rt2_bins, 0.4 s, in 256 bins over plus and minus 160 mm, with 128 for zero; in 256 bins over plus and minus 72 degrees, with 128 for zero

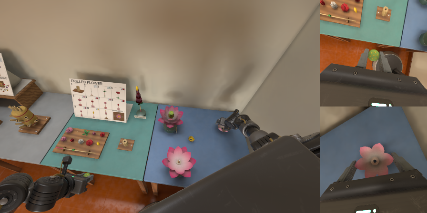R 433 -676 772, 32 -32 -89, -72 -70 0, 100. L 401 197 958, 36 -26 -90, -58 -82 1, 29. Base. Head -24 50. Camera 121 -32 1636, 59 -26 -77, -41 -91 0

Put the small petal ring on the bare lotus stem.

0 125 169 167 128 128 147 30 128 128 128 128 128 128 254 128 128 128 128 128
